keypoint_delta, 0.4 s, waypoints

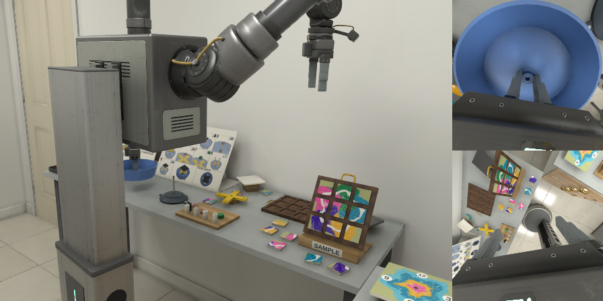R 253 77 1070, 0 100 0, 1 0 -100, 110. L -407 532 1683, 0 100 0, 19 0 -98, 23. Base. Camera 1415, 0 24 97, 100 -2 0

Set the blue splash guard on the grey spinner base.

R500500500 L503401495504500526500499478 B500500500
